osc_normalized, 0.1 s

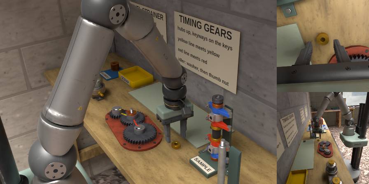R 449 67 40, 0 1 -100, -99 12 0, 45. Camera -61 -683 701, 40 78 -47, 87 -49 -8

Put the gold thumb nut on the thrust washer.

[0.000, 0.000, 0.000, 0.000, 0.000, 0.000, 0.18]
